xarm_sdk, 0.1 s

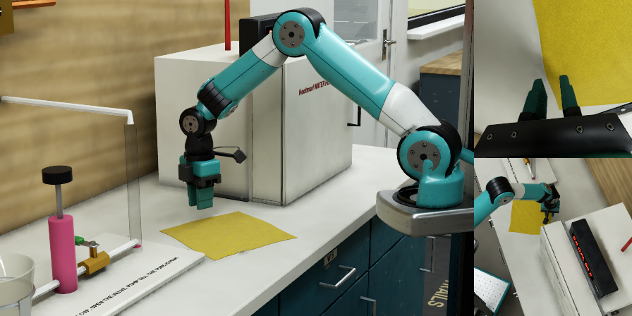R 625 -423 49, 0 0 -100, -36 93 0, 23. Camera 976 1261 610, -24 -93 -26, -97 26 -1
arm.set_servo_cartesian([624.8, -422.5, 49.2, 179.8, -0.1, -159.1])
arm.set_gripper_position(206)

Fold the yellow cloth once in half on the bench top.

arm.set_servo_cartesian([625.8, -425.1, 35.6, 179.8, -0.1, -159.2])
